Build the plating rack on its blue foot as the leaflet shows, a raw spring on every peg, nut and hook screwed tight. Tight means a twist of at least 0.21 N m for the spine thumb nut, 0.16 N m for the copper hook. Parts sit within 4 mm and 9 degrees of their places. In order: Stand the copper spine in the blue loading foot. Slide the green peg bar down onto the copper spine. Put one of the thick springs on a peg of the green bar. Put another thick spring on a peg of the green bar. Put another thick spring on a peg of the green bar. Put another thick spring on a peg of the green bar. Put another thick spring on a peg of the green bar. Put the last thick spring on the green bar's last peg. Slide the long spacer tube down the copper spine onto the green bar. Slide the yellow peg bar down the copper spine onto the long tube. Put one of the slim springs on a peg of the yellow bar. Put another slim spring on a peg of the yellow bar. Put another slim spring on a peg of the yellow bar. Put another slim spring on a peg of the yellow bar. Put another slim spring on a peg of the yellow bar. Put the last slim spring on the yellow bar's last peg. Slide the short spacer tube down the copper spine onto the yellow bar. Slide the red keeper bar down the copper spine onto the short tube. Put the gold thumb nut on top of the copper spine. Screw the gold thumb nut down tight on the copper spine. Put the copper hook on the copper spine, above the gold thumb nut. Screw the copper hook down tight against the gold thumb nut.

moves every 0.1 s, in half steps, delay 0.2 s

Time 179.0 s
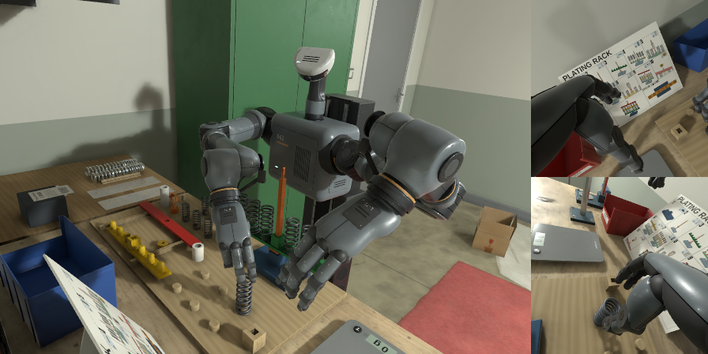C522 R496614404521598502513500401059t516509624i527584625m506585624r487540566e464576515 L524578357484597520580500561096t517513622i529394623m506393625r482393621e598575424

R500518500503500501500t501503500i500497500m500497500
R500536500t501505500i500495500m500495500
R500544500t500505500
R498538501500498500500t500505500i500495500m500495500
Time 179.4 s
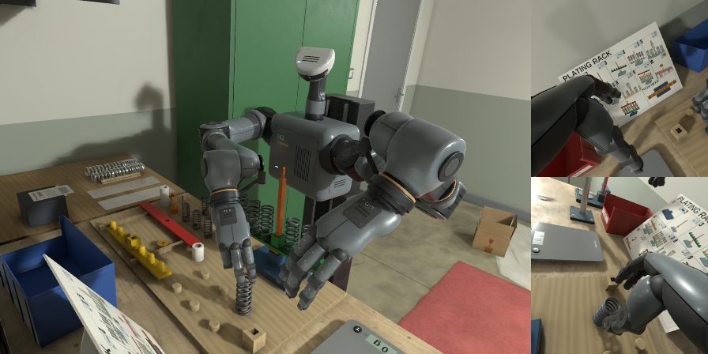C522 R496614404520598502513499401059t516509624i527584625m506585624r487540566e464577515 L524578357484597520580500561096t517513622i529394623m506393625r482393621e598575424

R499524503t500504500i500495500m500495500e498504501
Rt500504500i500495500m500495500
Rt500504500i499495500m500495500
Rt500504500i499495500m500495500
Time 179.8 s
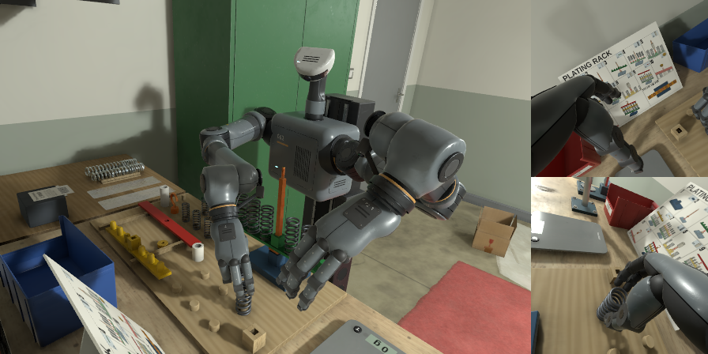C522 R496623404520598504514501401046t517515624i526577625m506578624r487540566e464580515 L524578357484597520580500561096t517513622i529394623m506393625r482393621e598575424

Rt500504500i499495500m500495500
Rt500504500i499494500m500495500
Rt500504500i499494500m500495500
Rt500504500i500499500m500495500
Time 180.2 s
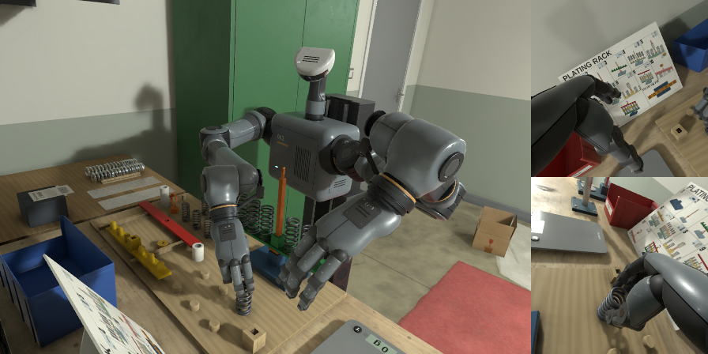C522 R496623404520598503514501401035t517520624i526571625m506572624r487540566e464580515 L524578357484597520580500561096t517513622i529394623m506393625r482393621e598575424

R500500500t500501500i500498500m500500501
Rt500508499i500495499m500498499r500500499
R500498500t501514497i499491498m500495498r500500497
R500488500
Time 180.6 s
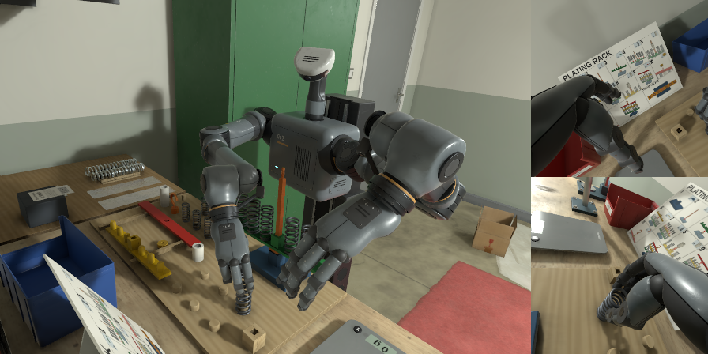C522 R496623404520598503514501401031t517521624i525569625m506568625r487540566e464580515 L524578357484597520580500561096t517513622i529394623m506393625r482393621e598575424

R502474499t502515497i499490498m500493498r500500497
R504452498500502500500r500500497
R509434496500506500500t502515497m500492498r500500497
R526424485500512500500t502517496i499489497m500492497r500500497
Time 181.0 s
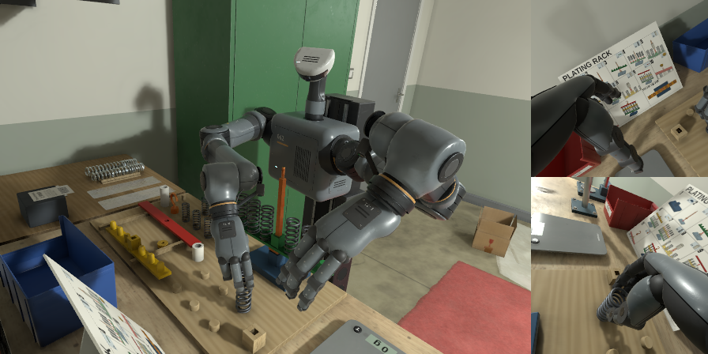C522 R496620404520598503514501401029t516523624i525568625m506568625r487540563e465579515 L524578357484597520580500561096t517513622i529394623m506393625r482393621e598575424

R547420477500520500500t502519496m500491497r500500497
R562424481500524500500t502520495i499488497
R570428491499526498500r500501498e537440489
R575442508497528499500e520436501
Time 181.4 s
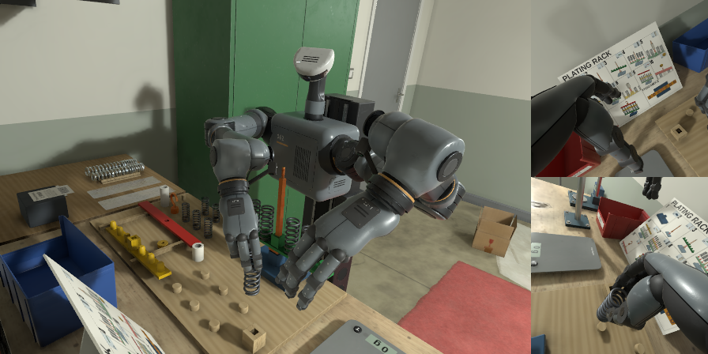C522 R502605401521598502504501400028t516522624i525567625m506567625r487540560e470570512 L524578357484597520580500561096t517513622i529394623m506393625r482393621e598575424

R580458528497528499500e506448509
R583476546499526498500t503520495r500501499
R581490556499524498500
R578496559499524498500
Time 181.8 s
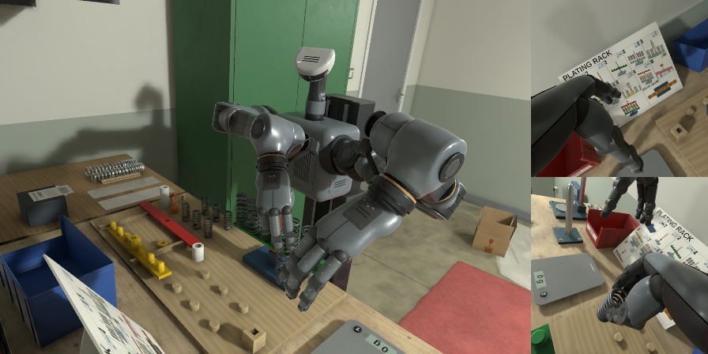C522 R518592403521598496484500401028t516522624i525567625m506567625r487541558e475558512 L524578357484597520580500561096t517513622i529394623m506393625r482393621e598575424

R575500556500522500500e510474504
R556512542502516499500e513480501
R534522525502510499500e509498496
R513516512e503504497
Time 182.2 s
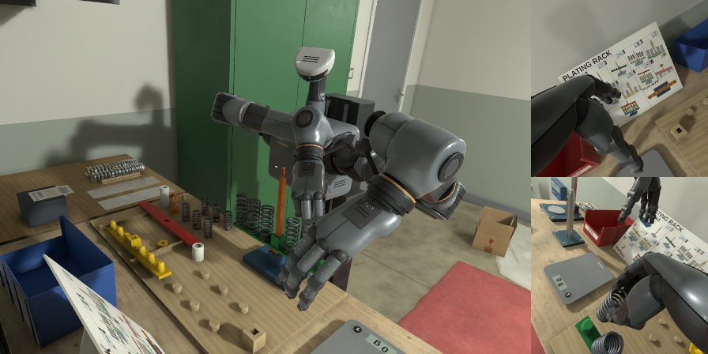C522 R535591415521597491466499406028t516522624i525567625m506567625r487542557e475552514 L524578357484597520580500561096t517513622i529394623m506393625r482393621e598575424

Re500502500
R498500501
hold
hold
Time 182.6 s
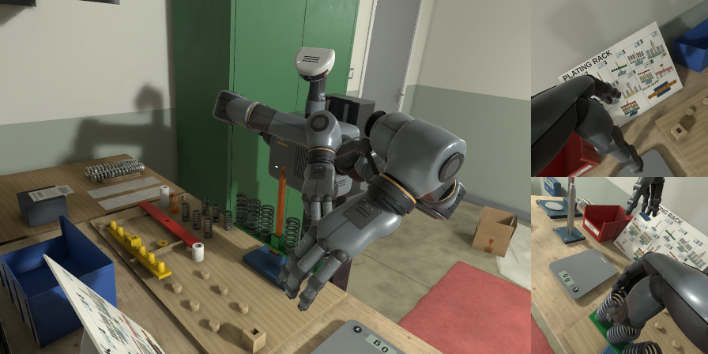C522 R540594418520597491462499408028t516522624i525567625m506567625r487542557e476552514 L524578357484597520580500561096t517513622i529394623m506393625r482393621e598575424

hold
R499510498497500499500
R499520498497500497500
R500526500
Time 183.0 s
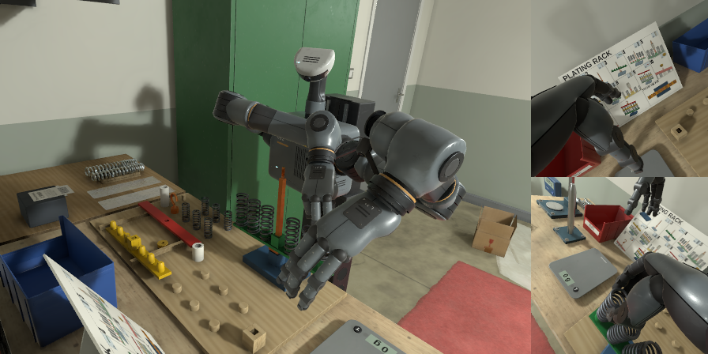C522 R540594419521597491462500407028t516522624i525567625m506567625r487542557e476552514 L524578357484597520580500561096t517513622i529394623m506393625r482393621e598575424

R501528502
R503530501
R500530500
R500518500
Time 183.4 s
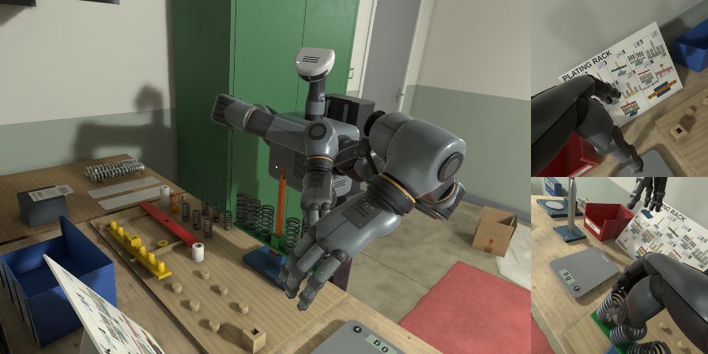C522 R540600418522597490462499407028t516522624i525567625m506567625r487542557e475555513 L524578357484597520580500561096t517513622i529394623m506393625r482393621e598575424

hold
R501500502
hold
Rt503515497i499491498m500493498r500501500
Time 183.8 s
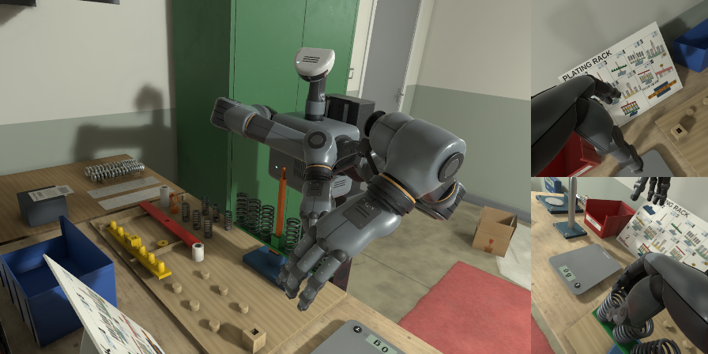C522 R540604418522597490462499407028t516522624i525567625m506567625r487542557e474557513 L524578357484597520580500561096t517513622i529394623m506393625r482393621e598575424

Rt501505499i500497499m500498499
R500498500t500499500i500501500m500501500r500499500
Rt499499500i500501500r500499500
R500500500t500499500i500502500m500502500
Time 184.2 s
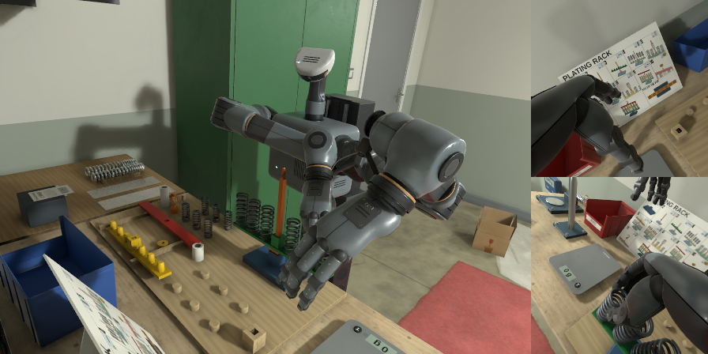C522 R540604418522597490462499407029t517522624i525567626m506567625r486542557e474557513 L524578357484597520580500561096t517513622i529394623m506393625r482393621e598575424

Rt500498500i500502500m500502500
R498494501t500495500i501507500m500506500r500500502
R499468503t500490500i501512499m500511500r500499505e503480503
R493444503i501511499m500511500r500498506
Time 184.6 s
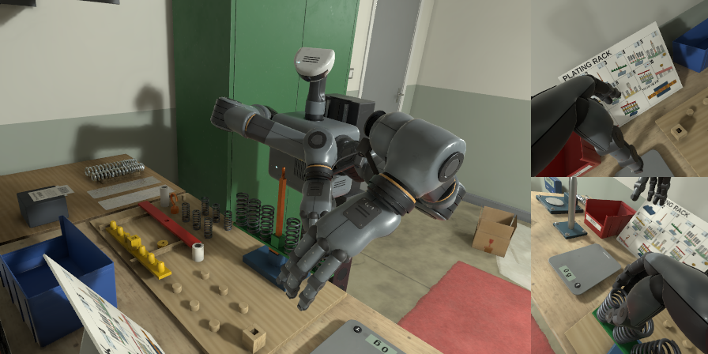C522 R540604418522597490462499407033t517520624i526570626m506570625r487541557e475557513 L524578357484597520580500561096t517513622i529394623m506393625r482393621e598575424

R460448508499498498500t500495499r500499506
R422466515498494494500t500499500r500500505
R400484519499490492500
R390496521500490494500e422514551
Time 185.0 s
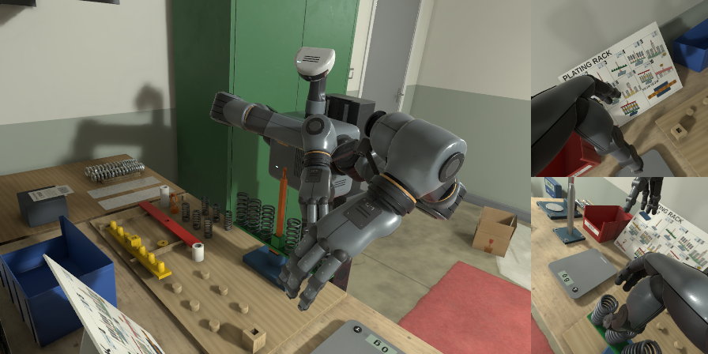C522 R537595419522597490463499407054t517511624i527582625m506581625r487540563e472553515 L524578357484597520580500561096t517513622i529394623m506393625r482393621e598575424

R392500522500492494500r500500501e429514555
R399502524500492494500
R402504529501490493500
R401506538501490493500
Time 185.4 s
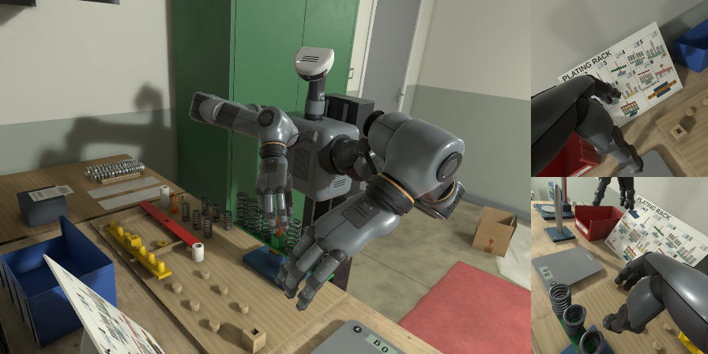C522 R514593423528595490469499405055t517511624i527582625m506582625r487540566e454556526 L524578357484597520580500561096t517513622i529394623m506393625r482393621e598575424

R407510553500490494500
R414514565500490494500e448522584
R426518573500490494500e454518590
R435520580501490493500
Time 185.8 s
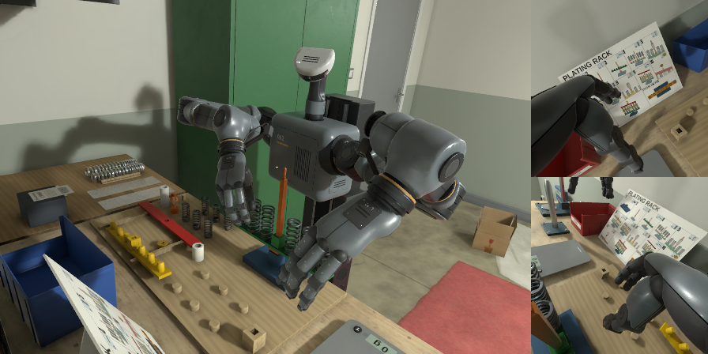C522 R492594431534594492476500403055t517511624i527582625m506582625r487540567e441563541 L524578357484597520580500561096t517513622i529394623m506393625r482393621e598575424

R439522583501490493500
R437524584501490493500
R437522584501490491500
R439522583501490491500
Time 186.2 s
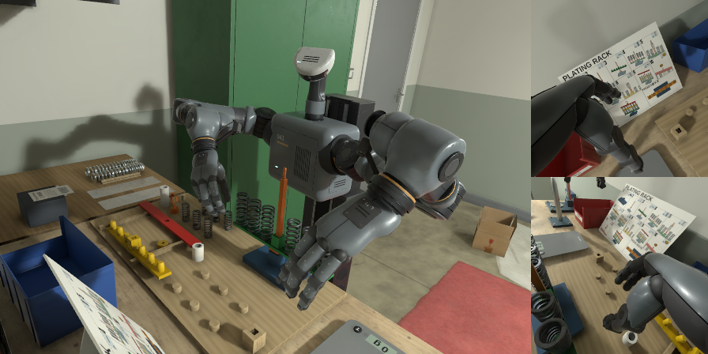C522 R479598446538592494482501402055t517511624i527582625m506582625r487540567e432568561 L524578357484597520580500561096t517513622i529394623m506393625r482393621e598575424

R440522585500490494500e500510591
R440522585500490494500
R439520583501492493500
R439522583501490493500
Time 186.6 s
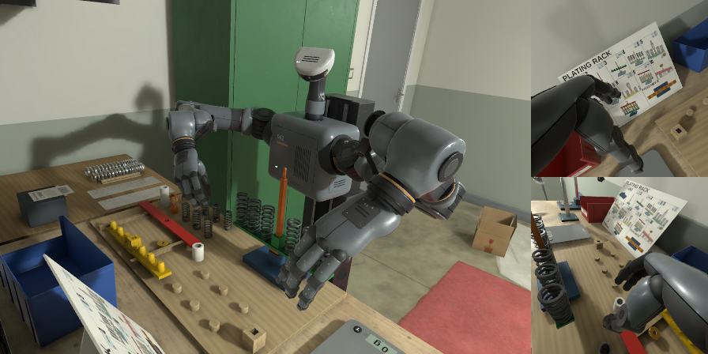C522 R463604467544590496491501400055t517511624i527582625m506582625r487540567e430572582 L524578357484597520580500561096t517513622i529394623m506393625r482393621e598575424

R439522583501490493500
R438522581501490493500
R436520582501490493500e518500551
R437520584501490493500e521494546 Le500502500
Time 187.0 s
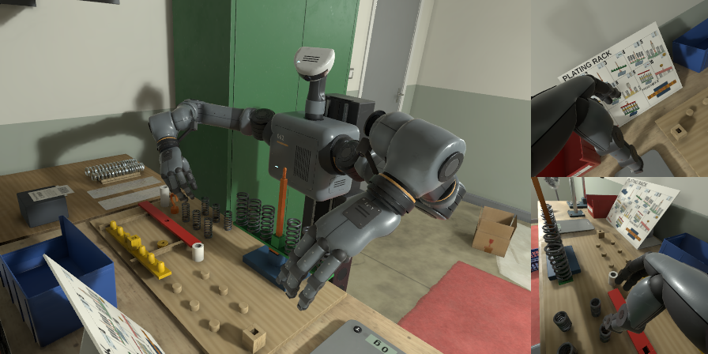C522 R450609485549587499497500400055t517511624i527582625m506582625r487540567e433575600 L524578357484597520580500561096t517513622i529394623m506393625r482393621e598575424

R437522584501490493500e517498536
R439522583501490491500e517500532
R438520581501490491500
R438522581501490493500
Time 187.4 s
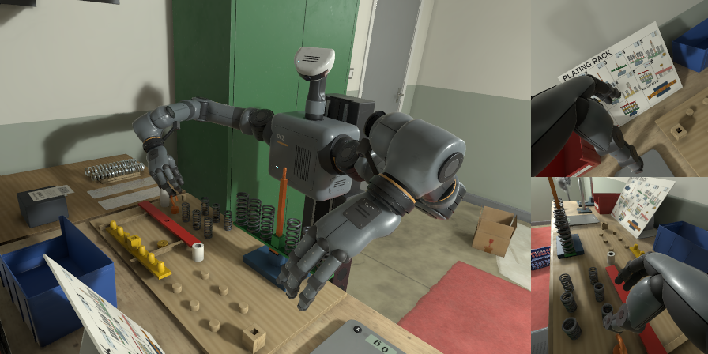C522 R436614504553585503504500400055t517511624i527582625m506582625r487540567e438574611 L524578357484597520580500561096t517513622i529394623m506393625r482393621e598575424

R443518573500492494500
R457514559500492496500
R474508532
hold
